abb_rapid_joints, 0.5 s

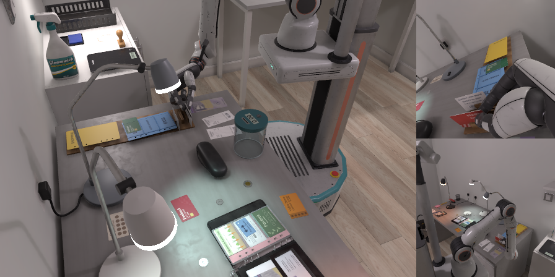R joints 8 49 126 94 77 -121, 543 192 48, -7 90 -44, 100 5 -5, 0, tips 21 57 176, 24 74 178, 9 61 99, -14 57 89, -30 57 80. Torso joints 506. Base. Camera 618 1254 809, -11 -74 -66, -99 16 -1
MoveAbsJ [8.5,49.1,125.7,94.2,76.9,-120.6], vmax, fine, tool0;
g_MoveTo 0.0;
Set_thumb [21.5,57.3,176.4];
Set_index [24.0,74.3,178.4];
Set_middle [9.0,61.3,99.5];
Set_ring [-13.6,57.1,88.9];
Set_little [-29.8,56.6,79.7];
Set_torso [506.3];
Set_base [0.0,0.0,0.0];

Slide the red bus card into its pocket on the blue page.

MoveAbsJ [13.6,40.7,127.6,86.9,74.8,-112.8], vmax, fine, tool0;
Set_thumb [22.4,66.9,173.5];
Set_index [25.1,64.8,174.9];
Set_middle [9.1,61.2,91.9];
Set_ring [-14.3,58.4,81.7];
Set_little [-30.0,58.5,74.2];
Set_base [-0.1,0.0,0.0];
